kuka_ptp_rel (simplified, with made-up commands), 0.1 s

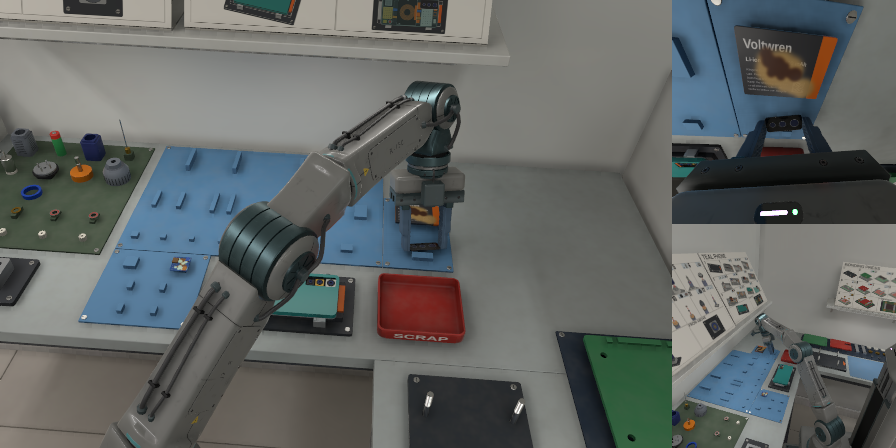R joints 51 39 8 50 -20 106 -48, 399 -453 16, -36 -1 -93, 2 -100 0, 52. Torso joints 160. Base. Camera -253 -221 666, 73 -9 -67, -10 -99 3

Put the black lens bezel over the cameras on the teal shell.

GRIP(46.6)
